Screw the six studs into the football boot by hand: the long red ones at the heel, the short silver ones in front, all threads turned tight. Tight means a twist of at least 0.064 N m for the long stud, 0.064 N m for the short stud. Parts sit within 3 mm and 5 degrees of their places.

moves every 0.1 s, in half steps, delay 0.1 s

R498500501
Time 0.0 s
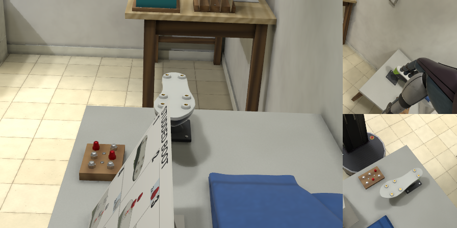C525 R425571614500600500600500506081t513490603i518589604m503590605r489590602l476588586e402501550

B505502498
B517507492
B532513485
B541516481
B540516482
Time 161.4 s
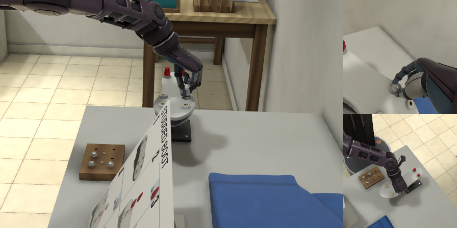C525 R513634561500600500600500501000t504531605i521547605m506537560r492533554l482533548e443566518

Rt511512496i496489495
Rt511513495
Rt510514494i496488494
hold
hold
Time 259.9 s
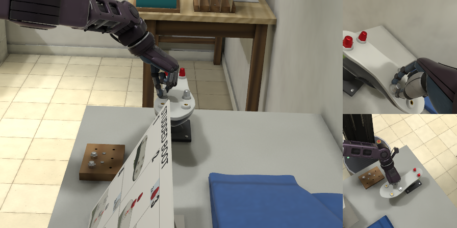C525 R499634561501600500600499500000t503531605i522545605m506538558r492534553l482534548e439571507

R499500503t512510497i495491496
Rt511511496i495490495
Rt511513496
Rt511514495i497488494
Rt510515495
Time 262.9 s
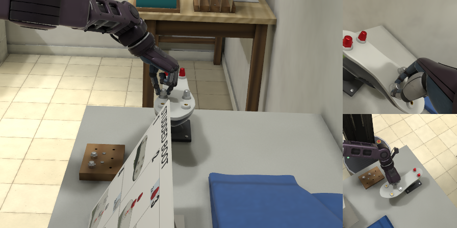C525 R499635561501600500600499500005t512527605i515550606m506538558r492534553l482534548e439571507

Rt496498500i504503500
Rt490501500i508498500
Rt488505500i511495500
Rt492507500i508494500
Rt500509499i501492499
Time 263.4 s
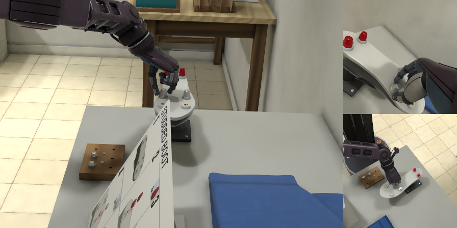C525 R499635561501600500600499500008t505525605i521553605m506538558r492534553l482534548e439571507

Rt508512498i495488497
Rt512514497i493485495
Rt513509499i495490497
hold
Rt512510498i495491496
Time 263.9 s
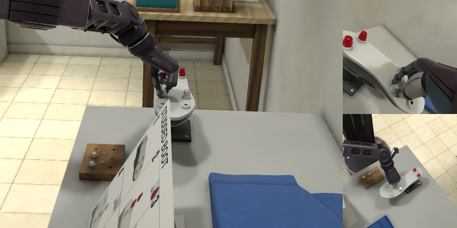C525 R499635561501600500600499500000t504530605i522546605m506538558r492534553l482534548e439571507

Rt511512496i496489495
Rt510513495
Rt510515494i497488494
Ri497487494
hold
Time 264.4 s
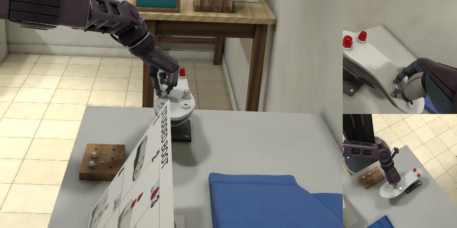C525 R499635561501600500600499500003t509527605i518548606m506538558r492534553l482534548e439571507

Rt507517494
Rt501500499i499502500
Rt500497499i499505500
Rt500496500
Rt497497500i503503500
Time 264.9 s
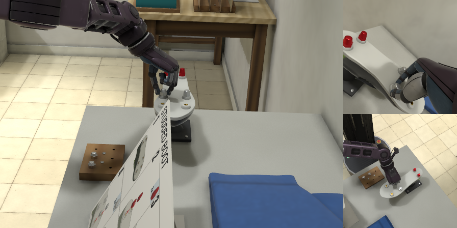C525 R499635561501600500600499500007t514525605i513552606m506538558r492534553l482534548e439571507

Rt492500500i508500500
Rt489504500i511497500
Rt490506500i510495500
Rt496508500i503493499
Rt505511499i497489498
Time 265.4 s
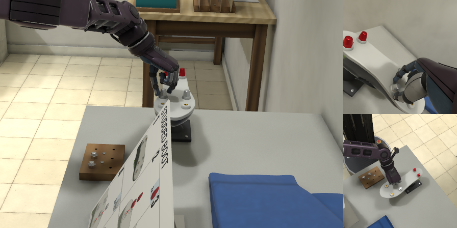C525 R499635561501600500600499500006t503526605i523552606m506538558r492534553l482534548e439571507

Rt510514498i493486496
Rt513510499
Ri496491496
R499500503t512510498i496491496
Rt511512496i496490495
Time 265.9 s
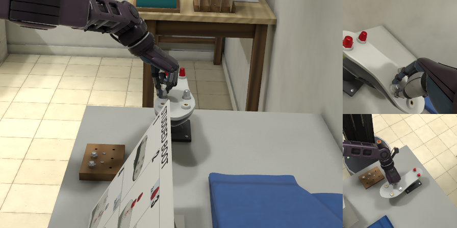C525 R499634561501600500600499500000t505529606i521546606m506538558r492534553l482534548e439571507

Rt511513496
Rt511514495i497488495
Rt510515495
Rt510516494i498487495
Rt508516494
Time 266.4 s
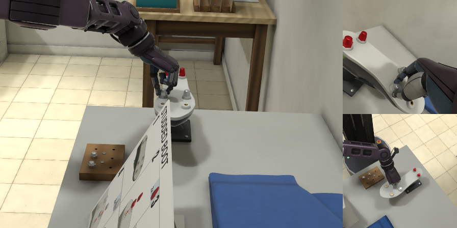C525 R499635561501600500600499500003t509527605i517549606m506538558r492534553l482534548e439571507

Rt503500499i497501500
Rt503498500i498504500
Rt502496500i498505500
Rt500497500i501504500
Rt494499500i505502500
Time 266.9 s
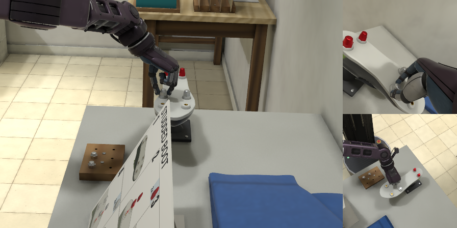C525 R499635562501600500600499500008t513525605i513553606m506538558r492534553l482534548e439571507

Rt490503500i510498500
Rt489506499i511495499
Rt493507499i506494499
Rt501509499i499491498
Rt508513499i494487497
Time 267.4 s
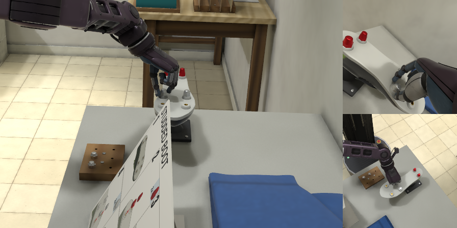C525 R499635561501600500600499500004t502527605i524550605m506538558r492534553l482534548e439571507

Rt512514498i494486496
Rt513509499i496491497
Rt513509498i496491496
Rt513510497
Rt511512496i496489495
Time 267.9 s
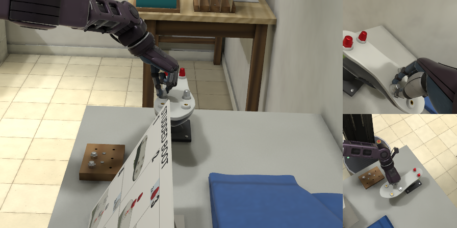C525 R499635561501600500600499500000t506529606i521547606m506538558r492534553l482534548e439571507

Rt510514495
Ri497488494
Rt509516494i497487494
hold
hold
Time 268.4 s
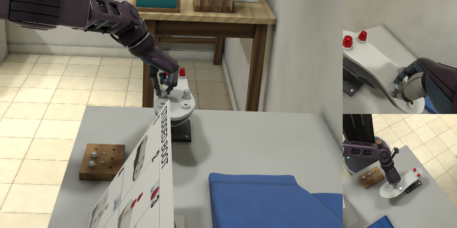C525 R499635561501600500600499500003t509527605i517549605m506538558r492534553l482534548e439571507

Rt503499499i498502500
Rt502496499i499505500
Rt501496500i500505500
Rt497498500i504503500
Rt491501500i508500500
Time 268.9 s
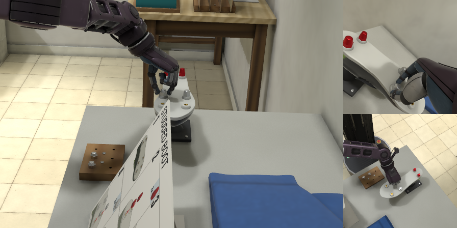C525 R499635562501600500600499500009t514524604i513553605m506538558r492534553l482534548e439571507

Rt488505500i511496500
Rt491507500i509494500
Rt498508500i502492499
Rt507512499i496489497
Rt511514497i493486495
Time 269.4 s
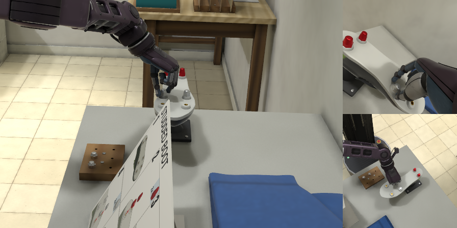C525 R499635561501600500600499500002t502529605i525549605m506538558r492534553l482534548e439571507

Rt513510499i495490497
Rt512509498
Rt512510498
R499500503t512512496i496490495
Ri495489494
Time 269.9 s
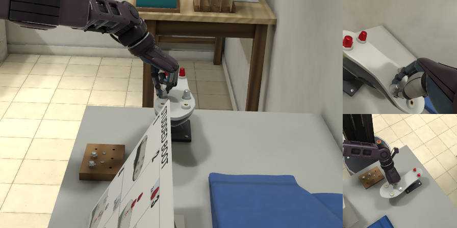C525 R499635561501600500600499500000t506529605i521546606m506538558r492534553l482534548e439571507

Rt511514495
hold
Rt509516494i499487495
hold
Rt504500499i497502500
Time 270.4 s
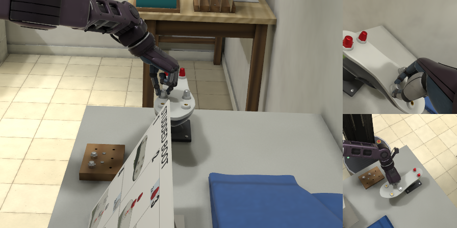C525 R499635561501600500600499500004t509527605i516549605m506538558r492534553l482534548e439571507

Rt504497500i497505500
Rt504496500i498506500
Rt501498500i502504500
Rt494500500i507501500
Rt489503500i510497500
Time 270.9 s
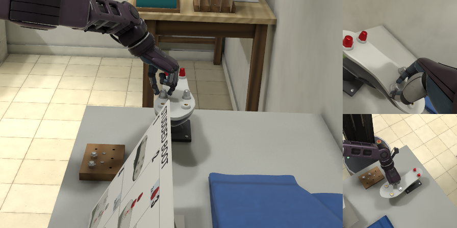C525 R499635561501600500600499500010t513523605i513555605m506538558r492534553l482534548e439571507

Rt489506500i510494500
Rt495507500i505493500
Rt503511499i498490498
Rt510514498i494486496
Rt512514497i494486495
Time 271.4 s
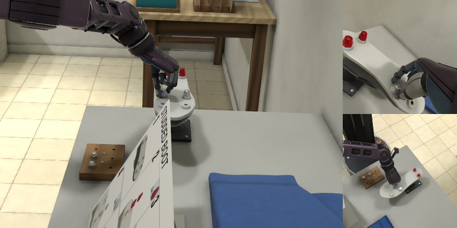C525 R499635561501600500600499500001t502529605i524547605m506538558r492534553l482534548e439571507

Rt513510498i495490496
hold
Rt512511497i495490495
Rt511513496i495490495
Rt511514495
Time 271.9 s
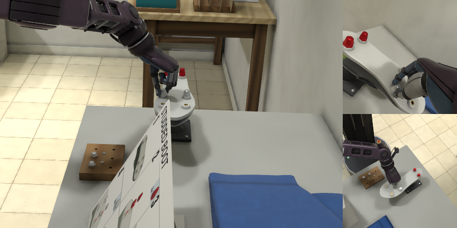C525 R499635562501600500600499500000t506529605i521546605m506538558r492534553l482534548e439571507

Ri496489495
Rt511515495
Rt510516494
hold
Rt506511496i499493497
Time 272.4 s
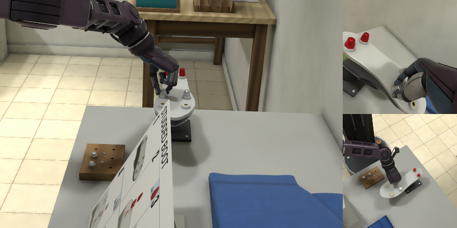C525 R499635563501600501600499501003t508527605i516547605m506538558r492534553l482534548e439571507

Rt506501499i498502499
R500498494498502501500t506496500i497508500
hold
Rt501498500
Ri500501500
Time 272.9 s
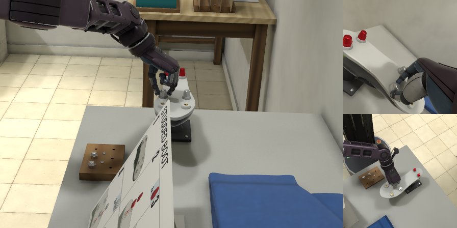C525 R500635561500600500600500500009t514524605i513554605m506538558r492534553l482534548e439571507

Rt499499500i501500500
Rt501500500i500501500
Rt499500500m500499503r500500501l500500501
Ri499500500r500500502
Rm499499503l500500501
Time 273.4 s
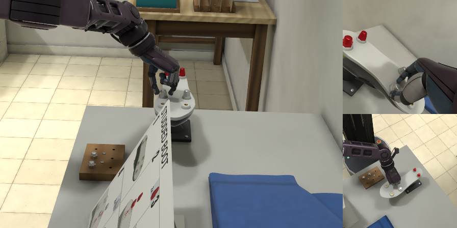C525 R500635561500600500600500500011t513523605i513556605m506537559r492534554l482534548e439571507

R496500501t500498500i500502500m499500502l500500501
hold
R496500501500494500500t500498500l500499501
R498500501500484500500
R498500501500476500500
R498498501500474500500
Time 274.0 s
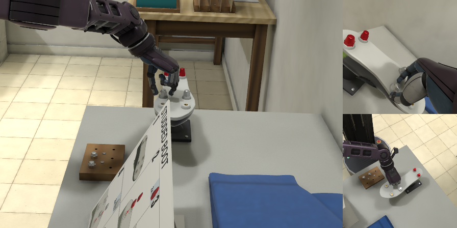C525 R499635561500600500600500505013t513521605i513558605m505537562r492534555l482533550e439571506

R499498503500480500500
R499498503
hold
hold
Rt500506500i500495500
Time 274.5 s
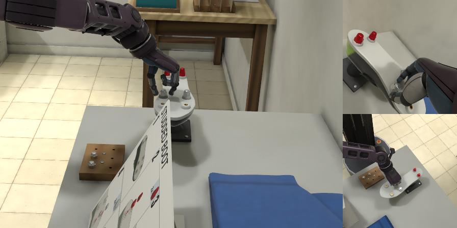C525 R499635561500600500598500518014t513521605i513558605m505537562r492534555l482533550e438571505

hold
Ri500495500
Rt500505500i500495500
Rt500500499i501495500
Ri500496500
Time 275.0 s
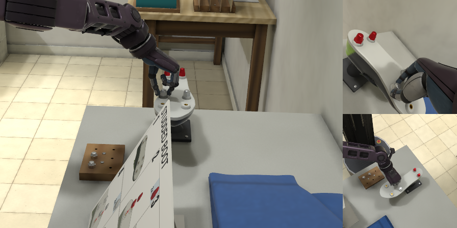C525 R499635561500600500598500518006t513526605i513552606m505537562r492534555l482533550e438571505

Rt501506498i501494498
Rt501513497i501490496m500500498r500500498l501500498
Rt501518495i502486494m500500497
Rt501516495r500500497
Rm500500497l501500498
Rr500500498
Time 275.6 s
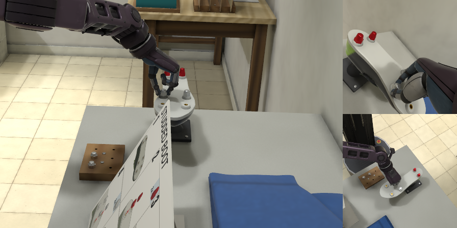C525 R499635561500600500598500518003t513528604i513550605m505537560r492534553l483533548e438571505

Rm500500497r500500498l500500498
hold
Rm500500497r500500498l500500498
hold
R499498503500512500500m500500498r500500498l500501498
R499498503500524500500m500500498r500501498
R497500503500532500500
R497500503500532500500
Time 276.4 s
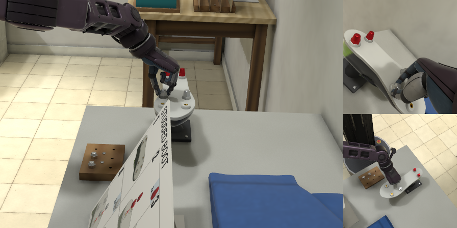C525 R499635561500600500599500511004t512527604i513550605m505537554r492534549l482534544e438571506

R498498501500534500500
R498498501500534500500t504515495m500501499r499501499l500501499
R498500501498534501500
R498500501498532501500e512492528
R496500501500532500500t507515495r500501499e513484531
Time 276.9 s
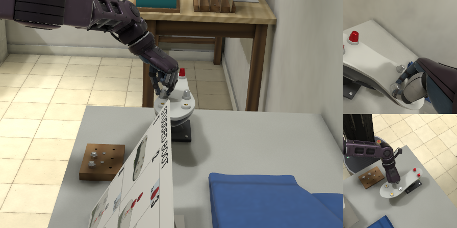C525 R499635562500600501598500482004t509528604i513550605m505538553r492535548l482535543e441571510

R496498501500534500500e512478532
R496498499500534500500e510474533
R496498499498532501500t510515495e511480536
R496498501498524501500e509484531
R496498501498518501500
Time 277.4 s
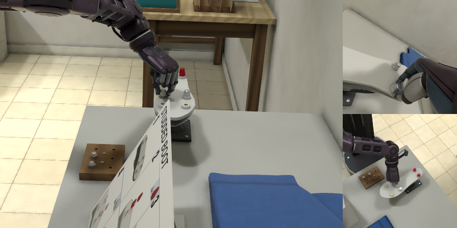C525 R499635562500600501590500456004t508528604i513550605m505538553r492536547l482535543e443566518

R496498501500500500500
Rt512516495
hold
hold
hold
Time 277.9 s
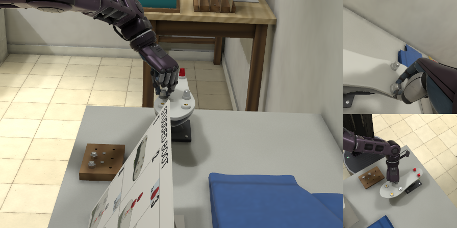C525 R500635562500600500588500453004t508528604i513550605m505538553r492536547l482535542e444565519

R496492501t511514495i502489496
R496484501t506506499i501495499e498486501
R496466501t500499500i500501500e494466502
R491446499499498498500t499497500i499502500e490454495
R468446488500488500500t498495500i499505500
R442460474500478500500t501491500i499509500m500500502r500500501l500498502
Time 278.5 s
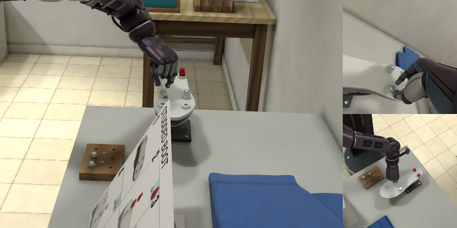C525 R498628561500600500589500453006t508527604i513551605m505538553r492536547l482535542e443560519

R418484462500472500500t503493500m500499506r500498505l500499504
R403504454500468500500t504495500m500497506r500499504l500499504
R398526452499466503500m500500504r500497504
R401544455499466503500i500501500m500501503r500498503l500500503
R414564461498466501500m500501503
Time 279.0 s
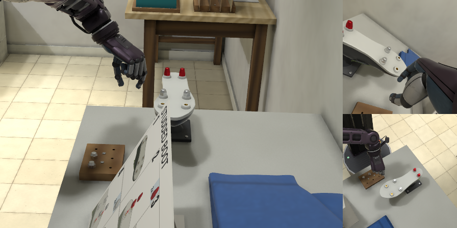C525 R477628550500600500597500477017t512519604i513560605m505536558r492534552l482533547e432556500

R427582469500466500500m500500502r500500502e453574430
R442598476501466502500m500500502l501500501e457596441
R457604482501466502500
R469596486500466500500r500501501l500500501
R478582491500468500500m500500501e462574471
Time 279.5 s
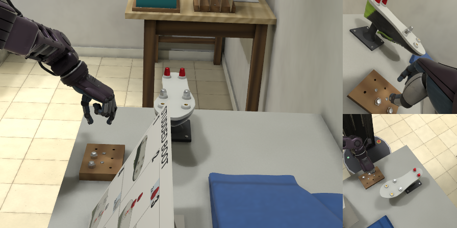C525 R462650543500600500600500506018t512518604i513560605m505537561r492533554l482533549e422573485

R483560493500480500500e466562476
R487540494r500500501e476546487
R493520498e490520495
Rl501499500
hold
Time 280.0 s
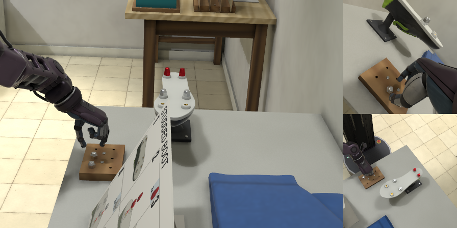C525 R459661542500600500598500518018t512518604i513560605m505537562r492533555l482533550e416585481

hold
hold
hold
R501500502
R501500504
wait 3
R500510500
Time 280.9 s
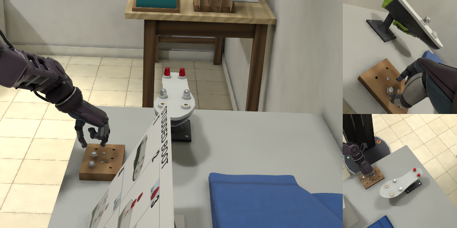C525 R460661542500600500598500518018t512518604i513560605m505537562r492533556l482532550e417586481

R500520500
R501530502
R501530502
R499524503
R499514503e491522499
